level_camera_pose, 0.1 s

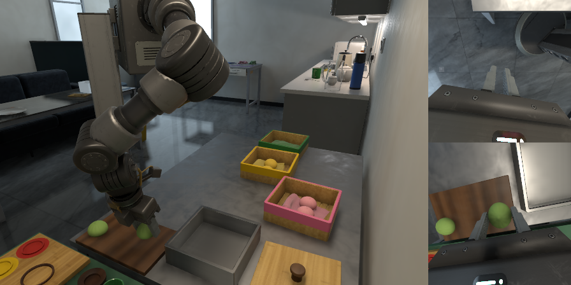R -177 464 564, 15 94 30, 89 0 -45, 48. L -128 326 1483, 0 100 0, -65 -1 -76, 16. Base. Camera 548, 0 38 93, 100 1 0
R456616391515594530589500455048 L468582621500600500435499424016 B500500500

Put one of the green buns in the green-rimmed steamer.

R463609397516594531589500454045
